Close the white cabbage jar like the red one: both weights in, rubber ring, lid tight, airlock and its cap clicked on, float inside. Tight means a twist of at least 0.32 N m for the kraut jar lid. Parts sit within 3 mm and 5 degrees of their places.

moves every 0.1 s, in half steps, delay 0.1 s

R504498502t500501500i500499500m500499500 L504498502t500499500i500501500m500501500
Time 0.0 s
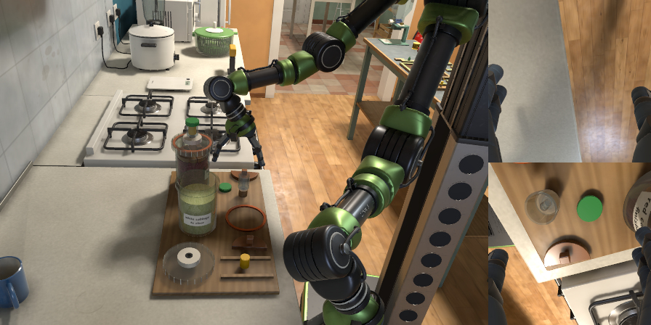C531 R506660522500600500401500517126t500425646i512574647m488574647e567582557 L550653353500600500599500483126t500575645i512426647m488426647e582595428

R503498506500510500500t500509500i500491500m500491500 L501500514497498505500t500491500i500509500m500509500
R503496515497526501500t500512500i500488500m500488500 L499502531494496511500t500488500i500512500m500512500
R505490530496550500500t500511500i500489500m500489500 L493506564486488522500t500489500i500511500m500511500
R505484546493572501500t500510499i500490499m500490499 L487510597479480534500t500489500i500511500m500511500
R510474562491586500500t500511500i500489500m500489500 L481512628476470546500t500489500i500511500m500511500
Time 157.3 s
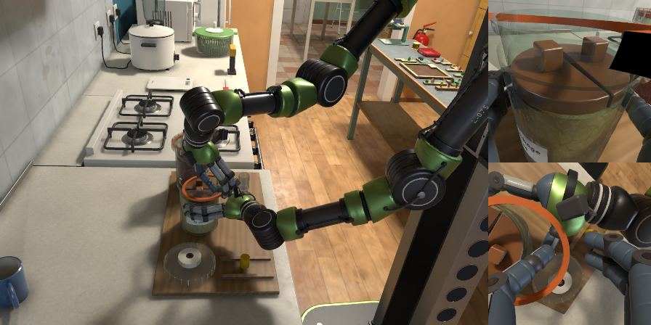C531 R494642456540591498568468434030t500476646i512523647m488523647e555584495 L481664474410516541541501591099t500557645i512441647m488441647e597609428

hold
hold
Rt500506500i500496500m500495500
Ri500495500
Rt500506499m500494500
Rt500506500i500495500m500494500
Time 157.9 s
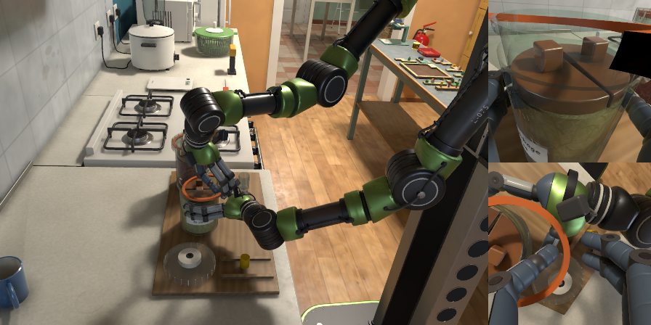C531 R494642456540591498568468434022t500481646i512519647m488519647e555584495 L481664474410516541541501591099t500557645i512441647m488441647e597609428

Rt500506500i500495500m500494500
Rt500505500i500495500m500494500
Rt500506500i500495500m500494500
Rt500506500i500495500m500494500
Rt500506500i500495500m500494500
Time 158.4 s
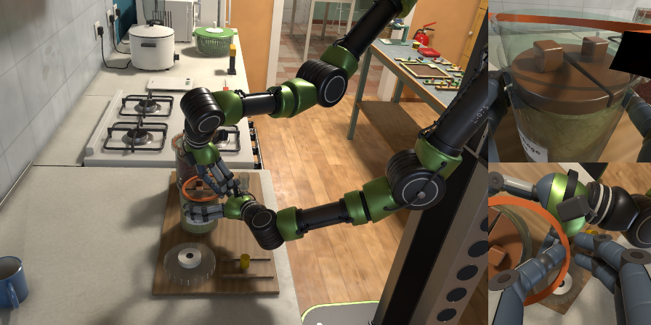C531 R494642456540591498568468434006t500488646i512513647m488511647e555584495 L481664474410516541541501591099t500557645i512441647m488441647e597609428

Rt500500499i500495500m500494500
Ri500495500
Rt500499499i500495500 Lm500526501
Rt500508497i500497498m500496497
hold
Rm500497498
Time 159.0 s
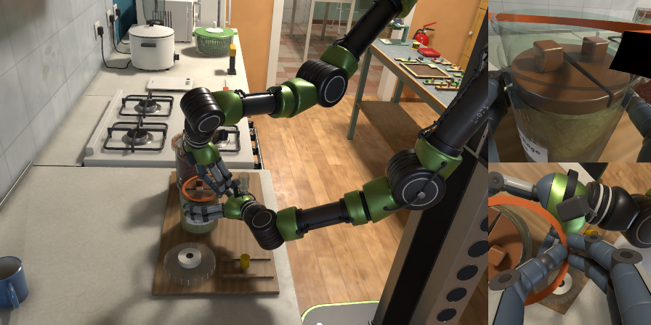C531 R494642456540591498568468434000t500490645i512505646m488504647e555584495 L481664474410516541541501591099t500557645i512441647m488441647e597609428

hold
Rt500504499
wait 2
R504496499505504513500t500502499i500501500m500499499
R505494495512508529500t500495500i500507501m500506500
R506492491521514549500t500488501i500512502m500514501
R505492487526518560500t500486501i500513501m500515501
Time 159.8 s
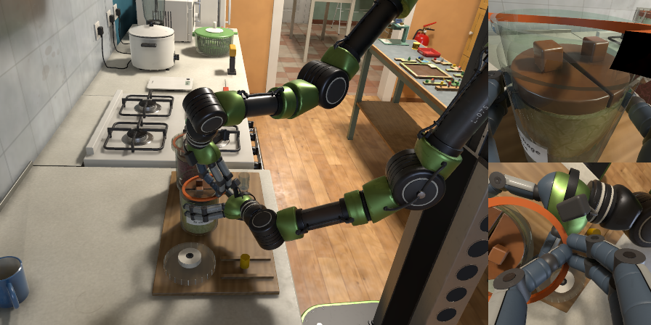C531 R494642456535594499569473433000t500493644i512507645m488505645e557586495 L481664474410516541541501591099t500557645i512441647m488441647e597609428

R504492489526518560500
R502492490522516551500i500505500
R501494494514510533500t500498500
R500498498
R502514502m500501500
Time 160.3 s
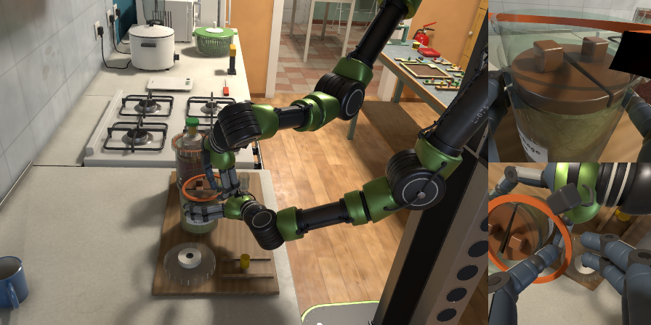C531 R494641454501599512564509424023t500480645i512519646m488519646e568592492 L481664474410515541541500591099t500557645i512441647m488441647e597609428

R503530507
R503540507
R503540507
R503530507
hold
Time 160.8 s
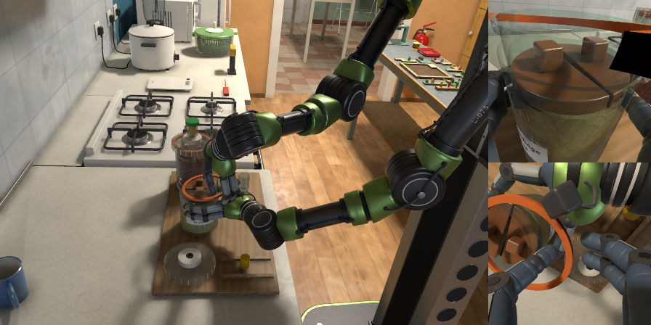C531 R494646454499599514563511424024t500479645i512520646m488520646e569592493 L481664474410516541541501591099t500557645i512441647m488441647e597609428

hold
R502500500
hold
hold
Rt500504500i500496500m500496500
Rm500495500
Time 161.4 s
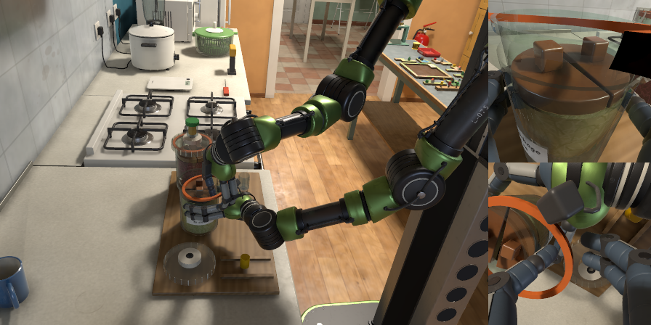C531 R494648455499599514563511424023t500479645i512520646m488520646e569593493 L481664474410516541541501591099t500557645i512441647m488441647e597609428

Rt500504500i500495500
Rt500504500i500495500m500495500
Rt500504500i500495500m500495500
Rt500504500i500495500m500495500
Rt500504500i500495500m500495500
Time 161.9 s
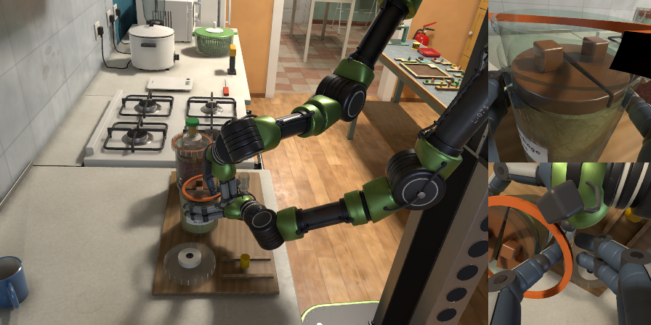C531 R494648455499599514563511424010t500486645i512513646m488513647e569593493 L481664474410516541541501591099t500557645i512441647m488441647e597609428

Rt500504500i500495500m500495500
Rt500504500i500495500m500495500
Rt500504500i500495500m500495500
Rt500504500m500496500
Rt500503499i500497499m500497499
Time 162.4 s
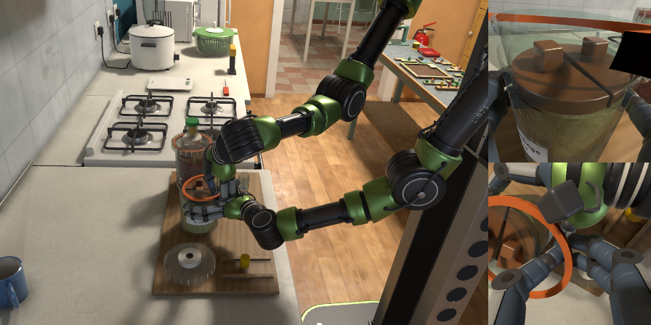C531 R494648455499599514563511424000t500492645i512506647m488506647e569593493 L481664474410516541541501591099t500557645i512441647m488441647e597609428

Rt500513494i500489495m500489495
Rt500524485i500481489m500481489
Rt500526483i500479488m500479488
Rt500519488i500485492m500485492
Rt500526481i500479487m500479487
Rt500527481
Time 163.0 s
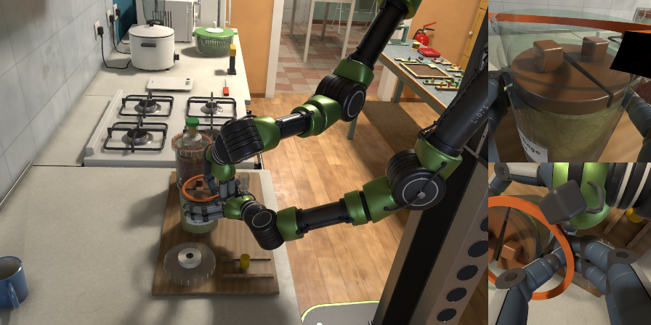C531 R493648455499599514563511424000t500498642i512499644m488499644e569593493 L481664474410516541541501591099t500557645i512441647m488441647e597609428

hold
Lt500477500i500519501m500520501
Lt500492501i500506501m500507501
Lt500501500i500499500m500499500
Lt500502500i500498500m500498500
Lt500503500i500497500m500497500
Lt500504500i500496500m500496500
Lt500508500i500494500m500494500
Lt500506500i500497500m500497500
hold
Rt500525482
